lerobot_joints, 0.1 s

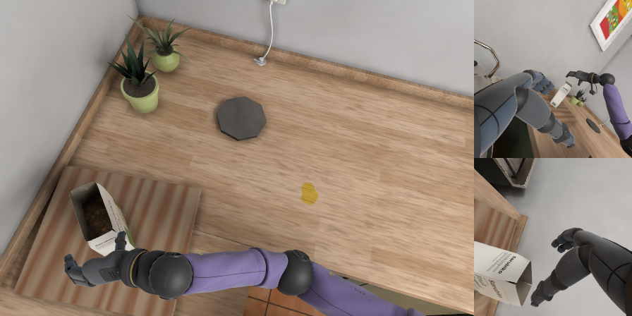R joints 84 18 -35 66 25 -66 -43, 751 -257 298, 65 -53 -55, 66 75 7, 83, tips 17 -12 104, 26 92 107, 7 92 107. L joints 39 28 -14 122 71 -56 66, 485 97 262, -6 -98 -18, -99 8 -12, 83, tips 17 11 104, 26 -92 107, 7 -92 107. Torso joints 363. Camera 481 -194 1015, 8 -42 -90, -96 -27 5
{"right_j1.pos": 83.6, "right_j2.pos": 18.0, "right_j3.pos": -35.0, "right_j4.pos": 65.5, "right_j5.pos": 24.9, "right_j6.pos": -66.4, "right_j7.pos": -43.1, "right_grip.pos": 100, "right_thumb_x.pos": 17.2, "right_thumb_y.pos": -11.5, "right_thumb_z.pos": 104.0, "right_index_x.pos": 26.3, "right_index_y.pos": 91.6, "right_index_z.pos": 106.7, "right_middle_x.pos": 7.2, "right_middle_y.pos": 91.6, "right_middle_z.pos": 106.7, "left_j1.pos": 38.6, "left_j2.pos": 27.6, "left_j3.pos": -13.7, "left_j4.pos": 121.6, "left_j5.pos": 71.0, "left_j6.pos": -55.6, "left_j7.pos": 66.1, "left_grip.pos": 100, "left_thumb_x.pos": 16.8, "left_thumb_y.pos": 10.8, "left_thumb_z.pos": 104.2, "left_index_x.pos": 26.3, "left_index_y.pos": -91.7, "left_index_z.pos": 106.6, "left_middle_x.pos": 7.2, "left_middle_y.pos": -91.7, "left_middle_z.pos": 106.6, "t1.pos": 363.5}

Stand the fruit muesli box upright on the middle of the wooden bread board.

{"right_j1.pos": 82.6, "right_j2.pos": 18.2, "right_j3.pos": -35.2, "right_j4.pos": 70.3, "right_j5.pos": 24.3, "right_j6.pos": -69.5, "right_j7.pos": -41.1, "right_grip.pos": 100, "right_thumb_x.pos": 17.8, "right_thumb_y.pos": -11.8, "right_thumb_z.pos": 104.2, "right_index_x.pos": 26.3, "right_index_y.pos": 91.6, "right_index_z.pos": 106.7, "right_middle_x.pos": 7.2, "right_middle_y.pos": 91.6, "right_middle_z.pos": 106.7, "left_j1.pos": 38.7, "left_j2.pos": 27.6, "left_j3.pos": -13.7, "left_j4.pos": 121.6, "left_j5.pos": 70.9, "left_j6.pos": -55.6, "left_j7.pos": 66.2, "left_grip.pos": 100, "left_thumb_x.pos": 16.7, "left_thumb_y.pos": 10.8, "left_thumb_z.pos": 104.2, "left_index_x.pos": 26.3, "left_index_y.pos": -91.7, "left_index_z.pos": 106.6, "left_middle_x.pos": 7.2, "left_middle_y.pos": -91.7, "left_middle_z.pos": 106.6, "t1.pos": 363.4}
